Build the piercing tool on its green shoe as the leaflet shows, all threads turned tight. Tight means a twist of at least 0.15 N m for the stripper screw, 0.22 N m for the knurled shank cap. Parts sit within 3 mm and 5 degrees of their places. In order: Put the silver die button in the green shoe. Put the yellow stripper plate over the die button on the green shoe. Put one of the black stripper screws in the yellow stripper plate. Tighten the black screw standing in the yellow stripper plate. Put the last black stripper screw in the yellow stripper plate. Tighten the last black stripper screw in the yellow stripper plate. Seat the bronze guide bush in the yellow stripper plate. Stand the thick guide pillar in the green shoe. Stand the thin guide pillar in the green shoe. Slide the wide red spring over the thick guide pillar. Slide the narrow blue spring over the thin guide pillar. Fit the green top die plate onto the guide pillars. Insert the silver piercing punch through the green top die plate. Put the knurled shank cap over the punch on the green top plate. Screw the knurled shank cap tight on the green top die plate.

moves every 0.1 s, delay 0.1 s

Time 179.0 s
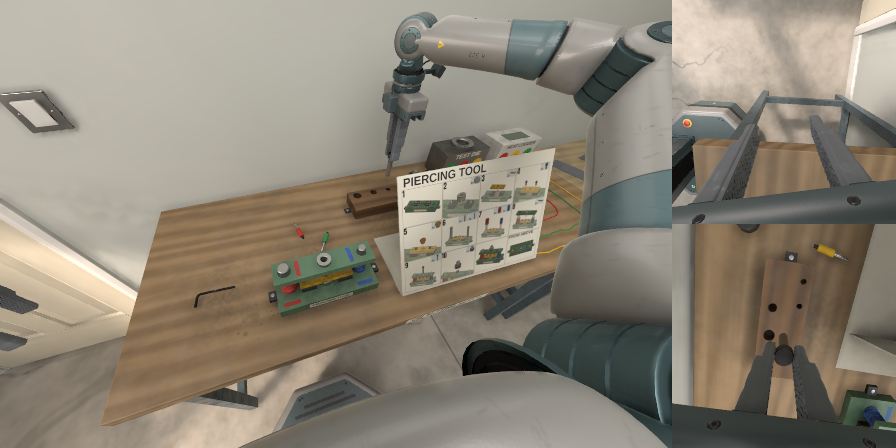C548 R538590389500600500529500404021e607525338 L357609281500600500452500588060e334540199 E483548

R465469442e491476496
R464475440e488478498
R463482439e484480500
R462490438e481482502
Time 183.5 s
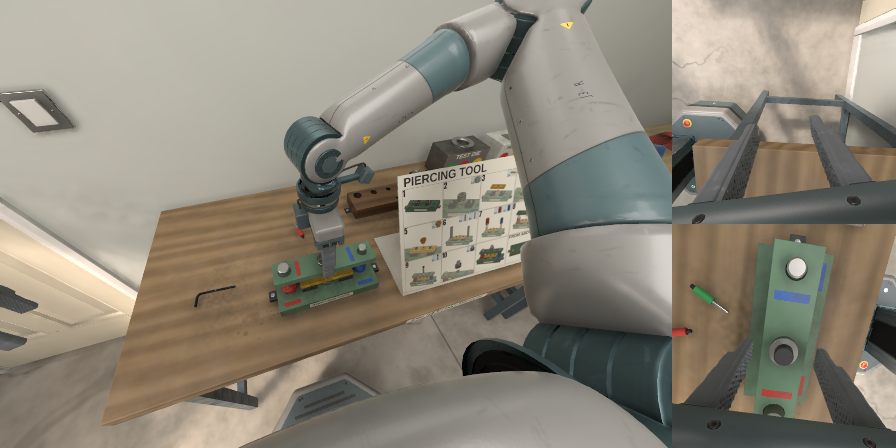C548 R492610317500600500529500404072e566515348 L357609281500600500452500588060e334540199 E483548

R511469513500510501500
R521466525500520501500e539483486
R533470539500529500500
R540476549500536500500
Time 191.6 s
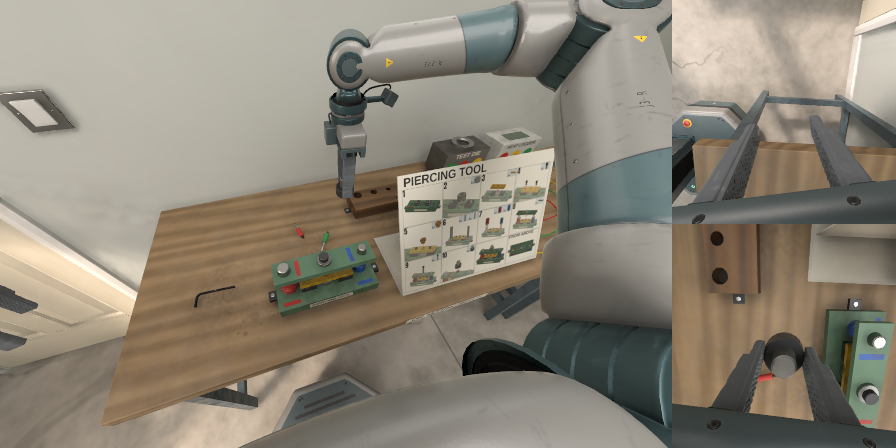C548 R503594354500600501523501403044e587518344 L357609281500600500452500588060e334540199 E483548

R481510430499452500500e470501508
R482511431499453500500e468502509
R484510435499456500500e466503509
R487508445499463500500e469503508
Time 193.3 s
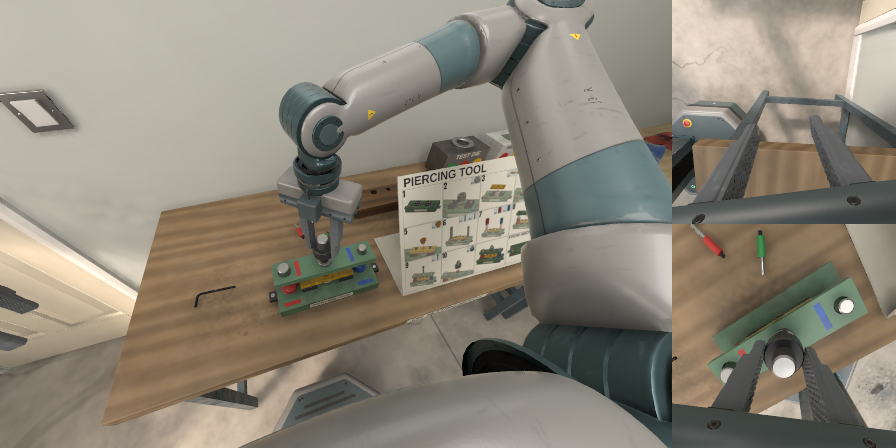C548 R492600316500600500592500460044e569518349 L357609281500600500452500588060e335540199 E483548

hold
hold
R501506499
R501512500
R501515500
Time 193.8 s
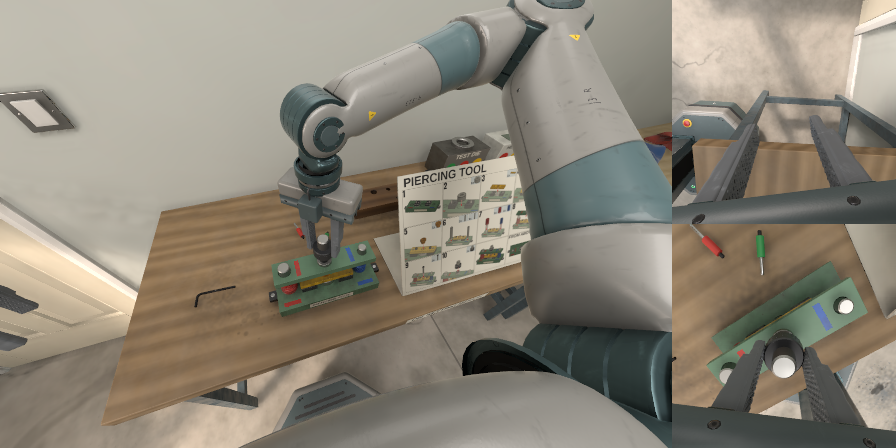C548 R492601316500600500592500460044e569518349 L357609281500600500452500588060e334540199 E483548

R501513500501500500500
R501512499
R502512499
R502509499
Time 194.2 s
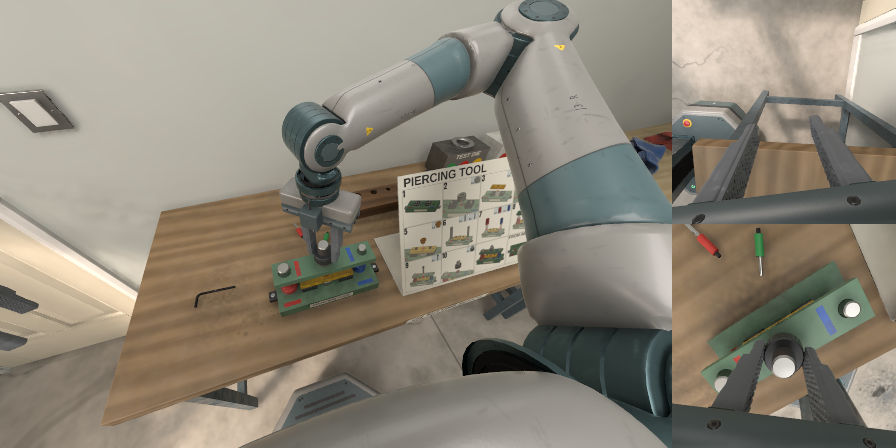C548 R492606317500600500592500460044e568522350 L357609281500600500452500588060e334540199 E483548

hold
hold
hold
R501501499500522500500e499496499
R501501499500545501500
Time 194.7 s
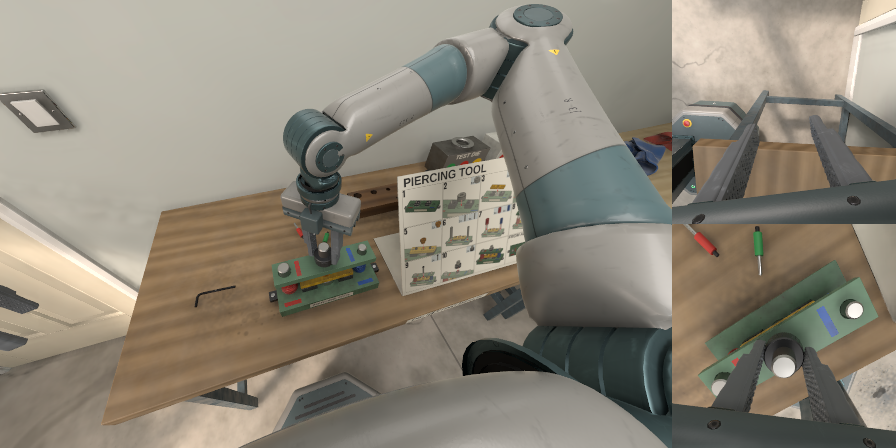C548 R492608317500600501592500460044e568523351 L357609281500600500452500588060e335540199 E483548

R501501499500564501500e497489496
R501501499500570501500
R501501499500572501500e498487496
R501501499500573501500
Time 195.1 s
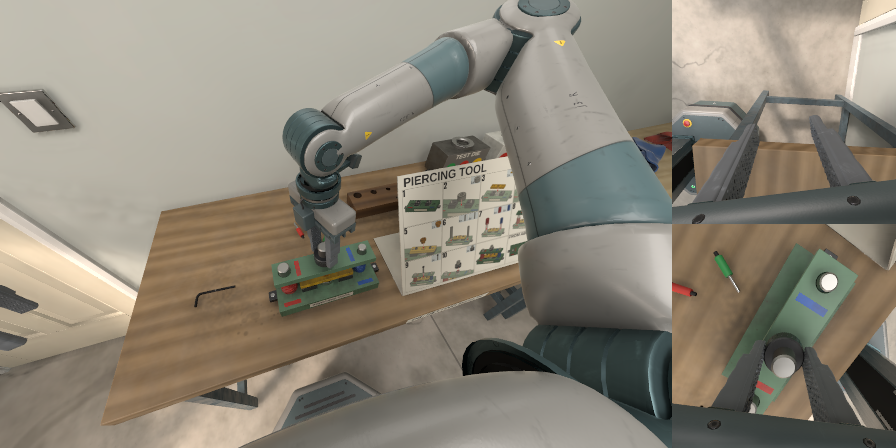C548 R492607317500600500556500417044e567520350 L357609281500600500452500588060e334540199 E483548

R501501499500573501500e498486495
R501501499501573501500
R501501499501573500500
R501501499501573500500e495486495
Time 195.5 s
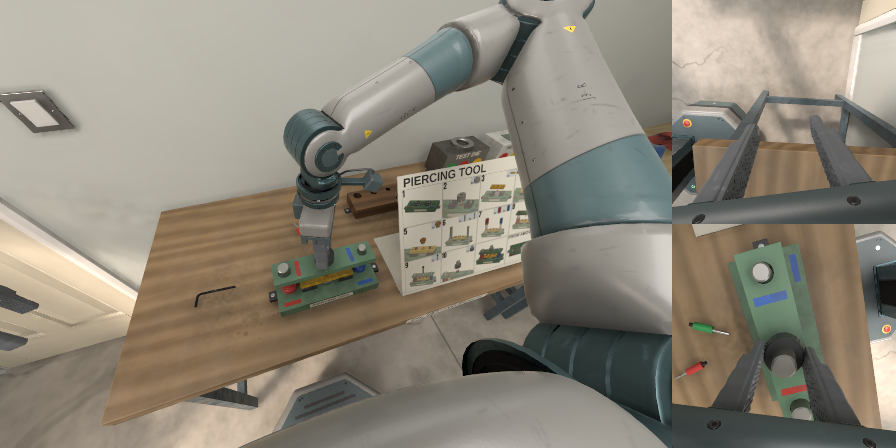C548 R492608317500600500479500402044e567515348 L357610281500600500452500588060e334540199 E483548

R501500499500573500500
R501500499500573500500e494483493
R501500499500573500500
R501500499500573500500
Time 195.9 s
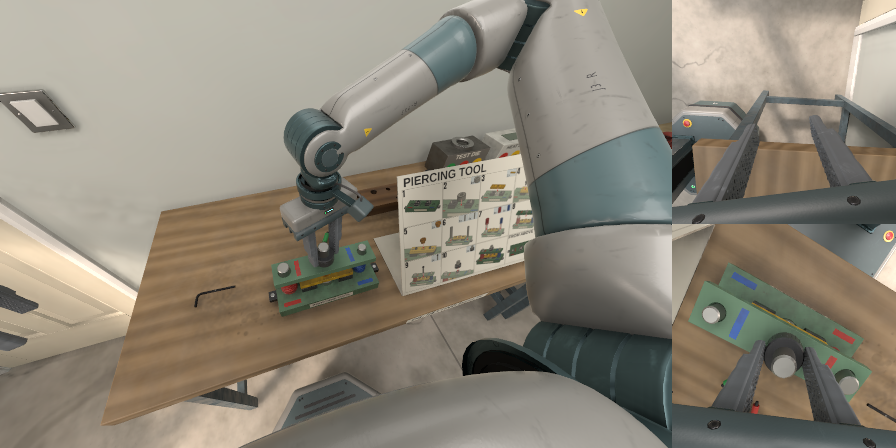C548 R492608317500600500415500448044e566511347 L357609281500600500452500588060e334540199 E483548

R501500499500572500500e493483492
R501500499500572500500
R501500499500572500500
R501500500500569500500
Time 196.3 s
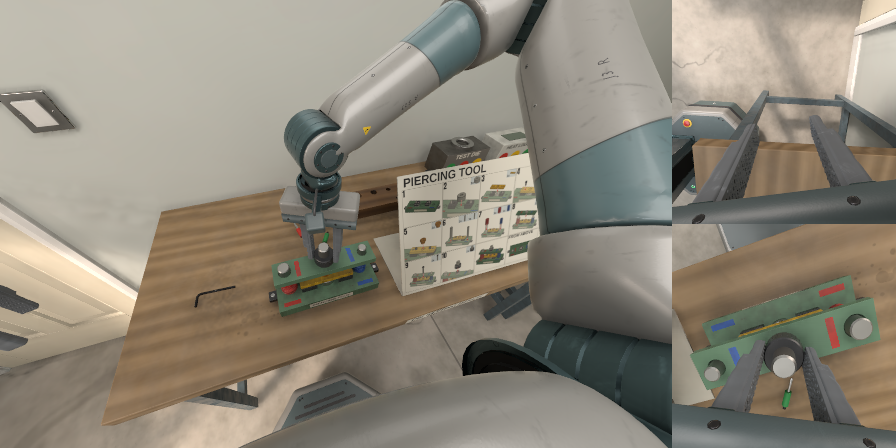C548 R492608317500600500403500526044e564505344 L357610281500600500452500588060e334540199 E483548

R501500500500550500500e493487493
R501500500500528500500
hold
hold
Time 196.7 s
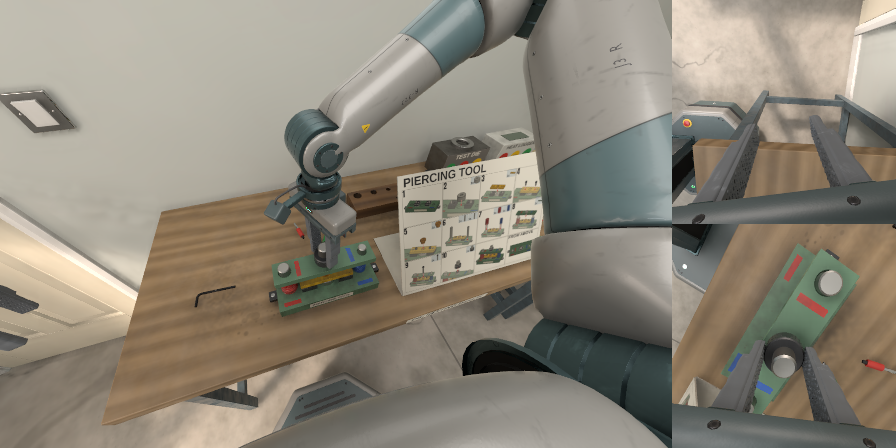C548 R492608317500600500436500577044e563500342 L357609281500600500452500588060e334540199 E483548

hold
hold
R501501499501500500511
hold
hold
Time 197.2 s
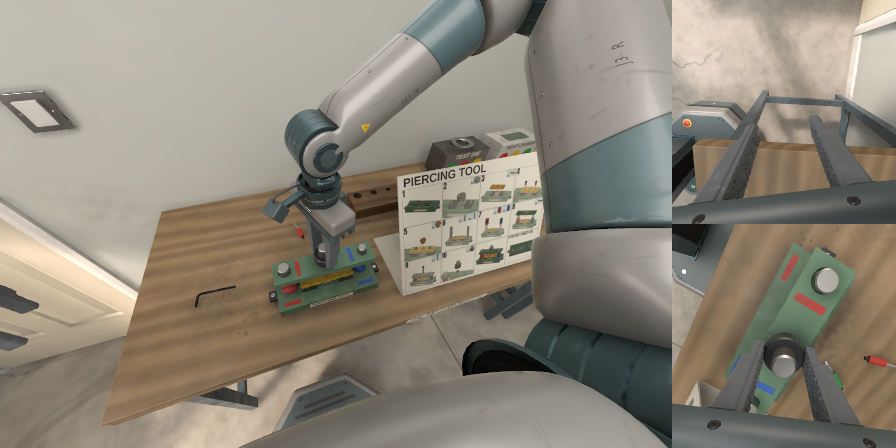C548 R492608317500600500438500579055e563500342 L357610281500600500452500588060e334540199 E483548

R501499499500500500500
R501499499500487500500
R501499499500464500500
R502499500500441500500
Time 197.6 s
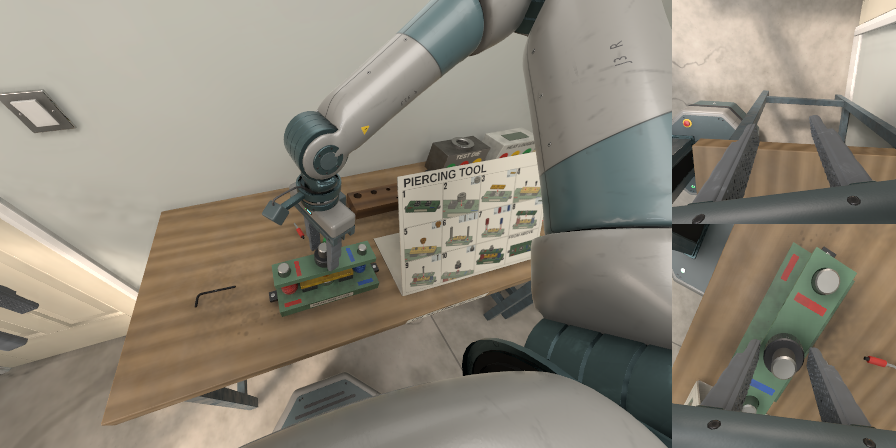C548 R492608316500600501437500577055e562500342 L357610281500600500452500588060e335540199 E483548

R502499500500428500500e507521510
R502500499500423500500
R501499499500422500500
R501500499500422500500e504519508
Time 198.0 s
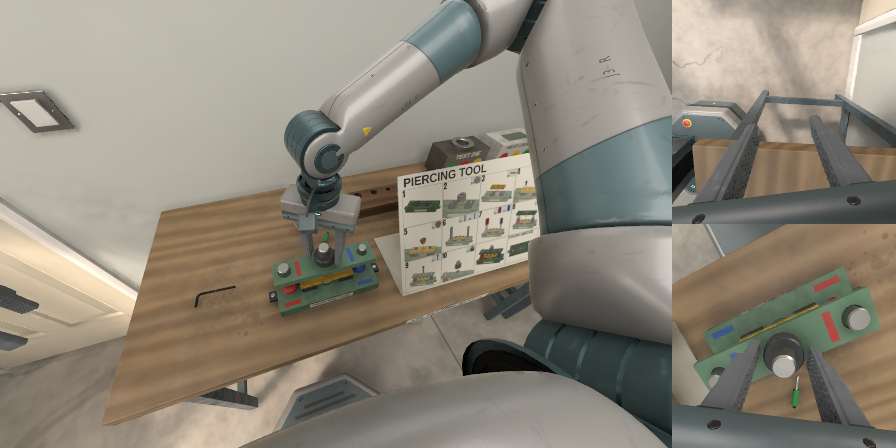C548 R492608317500600500402500517055e564506344 L357609281500600500452500588060e334540199 E483548

R501499500500422500500
R501499500500422500500
R502499499500423500500e502517506
R501499499500424500500
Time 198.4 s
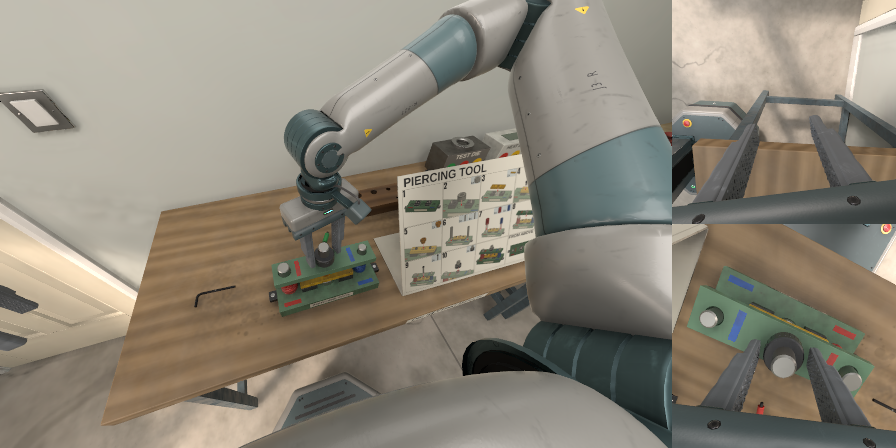C548 R492608317500600500424500436055e566512347 L357609281500600500452500588060e335540199 E483548

R502500499500425500500
R501500499500425500500e502516506
R502500500500425500500
R501499500500425500500e500513504
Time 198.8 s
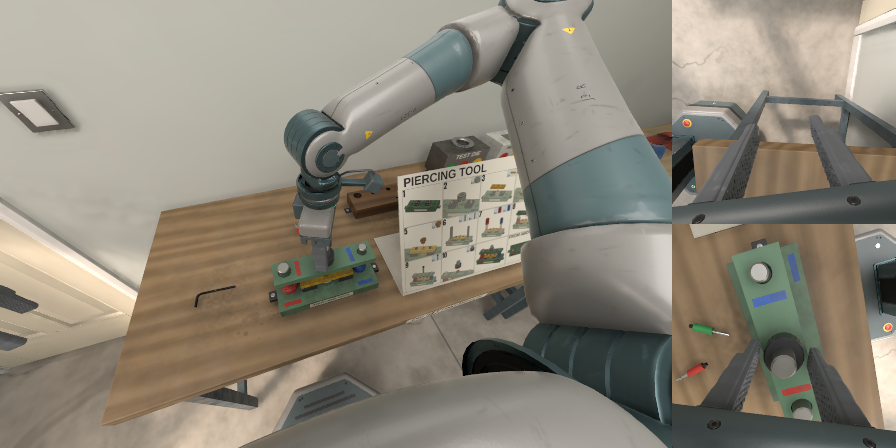C548 R492608317500600500498500400055e567517349 L357609281500600500452500588060e335540199 E483548

R501499500500426500500
R501499499500426500500
R501499499500426500500e500514504
R501500499500425500500
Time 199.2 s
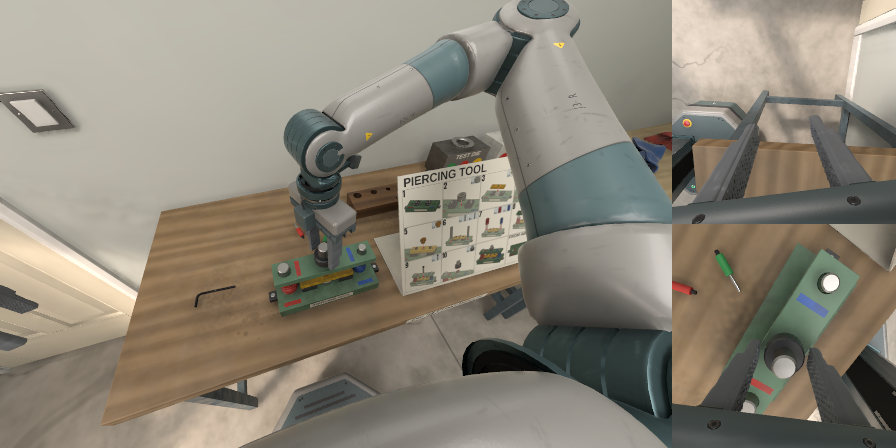C548 R492608317500600500573500431055e568522350 L357609281500600500452500588060e335540199 E483548

R501499499501425500500e499510503
R501499499500425500500
R502499499500425500500
R502499500500426500500e501514503
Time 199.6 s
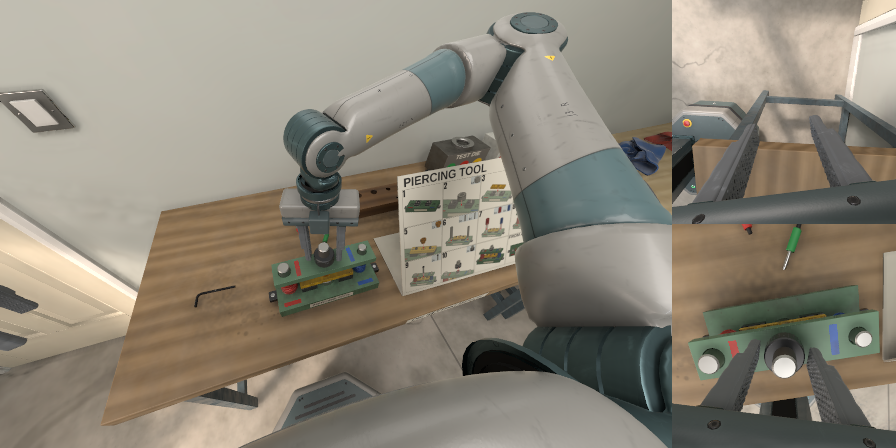C548 R492608316500600500600500508055e568526352 L357609281500600500452500588060e334540199 E483548

R502500500500426500500
R501499500501426500500e498510502
R501500499501442500500
R501499499501464500500
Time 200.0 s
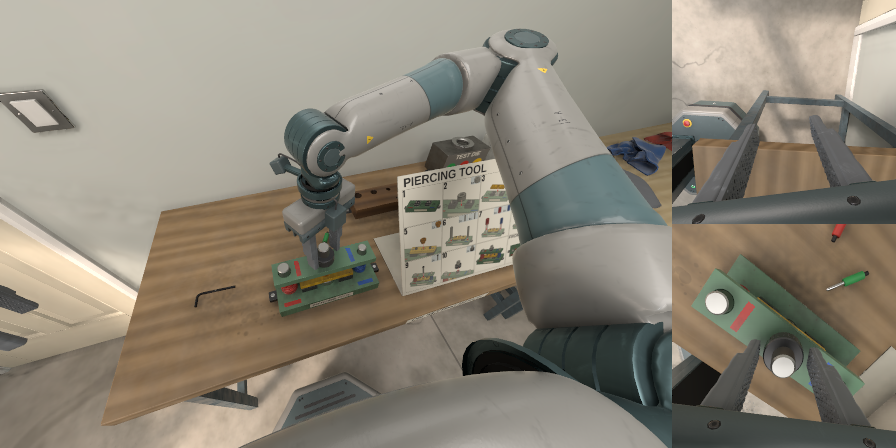C548 R492608317500600500561500579055e569530353 L357609281500600500452500588060e334540199 E483548

hold
R501499499
hold
hold
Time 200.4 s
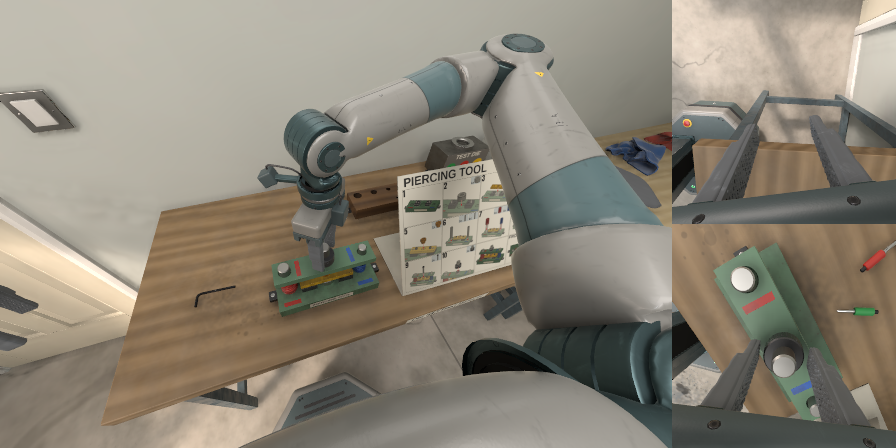C548 R492607317500600501533499594055e568531353 L357609281500600500452500588060e335540199 E483548

R501500499500501500460
R501500499500500500460
R501499499500500500460
R501499499500500500490
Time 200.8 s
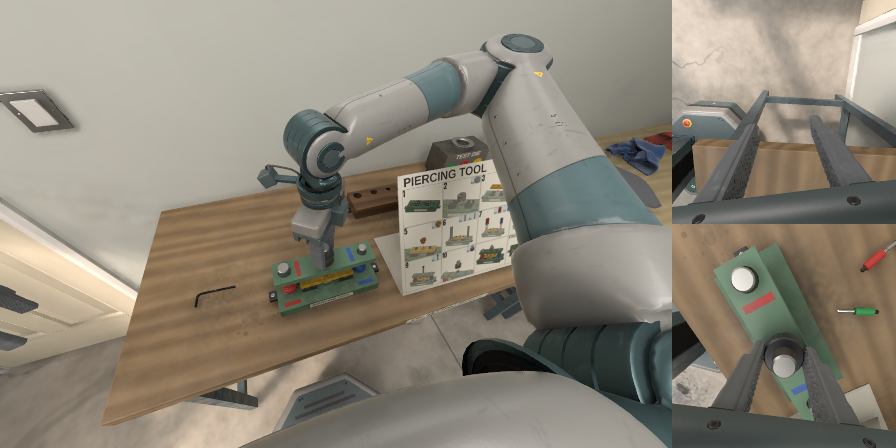C548 R492608317500600501533499594045e568531353 L357609281500600500452500588060e334540199 E483548

R501499499500507500490
R501500499499528500490
R501500499499550500500e500492498
R501500499499566500500
R501500499499572500500
